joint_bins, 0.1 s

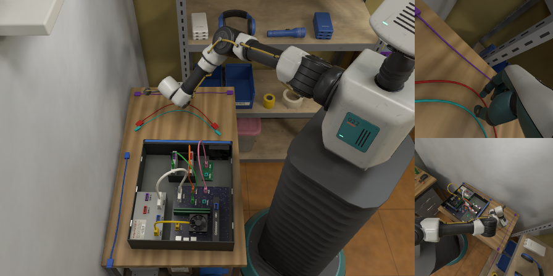R joints -52 75 72 65 -64 130, 9 -735 44, -11 14 -98, -77 -63 0, 7, tips 15 31 125, 15 63 126, 7 43 74, -10 40 66, -22 39 60. Torso joints 445. Base. Camera 737 55 1215, -45 -39 -81, -65 76 0

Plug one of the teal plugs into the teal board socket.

122 132 131 132 131 131 18 128 128 128 128 128 128 128 128 128 128 128 128 128 128 128 128 128 128 128
